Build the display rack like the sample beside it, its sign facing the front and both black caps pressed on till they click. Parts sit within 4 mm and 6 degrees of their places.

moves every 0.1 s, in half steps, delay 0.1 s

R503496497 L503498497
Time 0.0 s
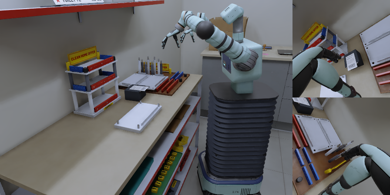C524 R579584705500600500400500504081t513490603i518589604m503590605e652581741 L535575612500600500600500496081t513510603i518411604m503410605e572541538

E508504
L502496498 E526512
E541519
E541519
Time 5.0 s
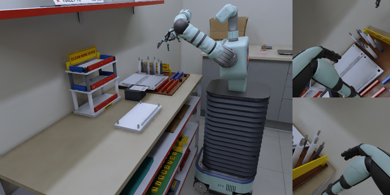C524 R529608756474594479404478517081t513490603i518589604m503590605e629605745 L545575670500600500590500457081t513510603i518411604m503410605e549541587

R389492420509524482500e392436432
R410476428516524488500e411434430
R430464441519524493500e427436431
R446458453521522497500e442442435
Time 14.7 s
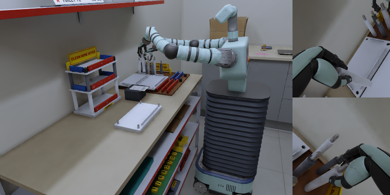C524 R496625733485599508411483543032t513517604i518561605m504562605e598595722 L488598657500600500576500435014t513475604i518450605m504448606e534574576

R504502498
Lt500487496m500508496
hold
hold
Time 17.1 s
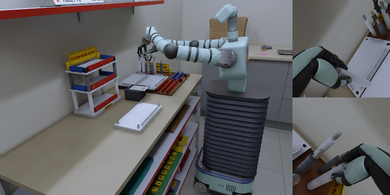C524 R496625733485599507411483543015t513525604i518552605m503554605e598595722 L487598657500600500576500435014t512476604i517451605m503448606e534574576

R505404497
R504398498e488440479
R507398497e490438478
R510398493501498502500e490440478
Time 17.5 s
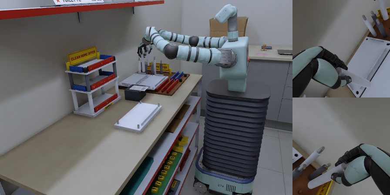C524 R496606734485599507411483543015t513525604i518551605m503554605e597585720 L488598657500600500576500435014t512476604i517451605m503448606e534574576

R517408485501490502500
R533422476500478500500
R543446469500472500500
R546472462500468500500
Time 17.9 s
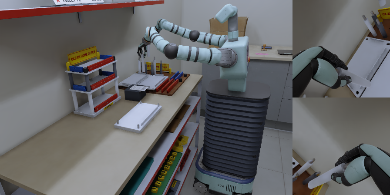C524 R500586730483598506408482535015t513525604i518551605m503554605e598575721 L487598657500600500576500435014t512476604i517451605m503448606e534574576

R546498462500466500500
R543516464497468499500
R533528471497476499500
R519534484500488500500
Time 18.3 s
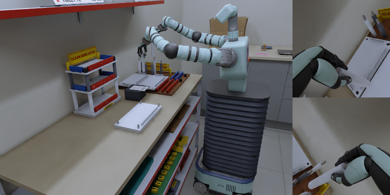C524 R509584722482598502402482512015t512525604i518551605m503554605e604580729 L488598657500600500576500435014t512476604i517451605m503448606e534574576

R508528494499496498500
hold
L504496498t502486496i500506498
hold
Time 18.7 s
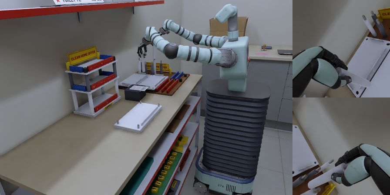C524 R511590721483598501402483506015t512525604i518551605m503554605e606584732 L488598657500600500576500435014t512476604i517451605m503448606e534574576

hold
B500503502
B499512508
B498525515
